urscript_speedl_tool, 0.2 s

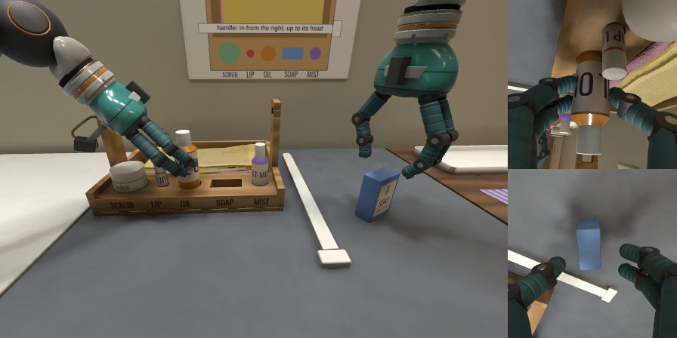R 199 130 312, 0 100 0, 54 1 -84, 55, tips 0 -37 146, 12 35 147, -12 35 147. L -122 156 360, 58 78 23, -39 2 92, 30, tips 0 24 145, 12 -23 146, -12 -24 146. Base. Head -9 26. Camera 998, 0 43 90, 100 0 0

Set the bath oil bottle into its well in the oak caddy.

speedl(in_tool([0.000, 0.000, 0.000, 0.00, 0.00, 0.00]), a=5) # right
rq_move(143) # right
set_thumb([0.000, 0.000, 0.000]) # right
set_index([0.000, 0.000, 0.000]) # right
set_middle([0.000, 0.000, 0.000]) # right
speedl(in_tool([0.015, 0.001, 0.018, 0.00, 0.00, 0.00]), a=5) # left
rq_move(224) # left
set_thumb([0.000, 0.000, 0.000]) # left
set_index([0.000, 0.000, 0.000]) # left
set_middle([0.000, 0.000, 0.000]) # left
set_base([0.000, 0.000, 0.00])
set_head([0.00, 0.00])
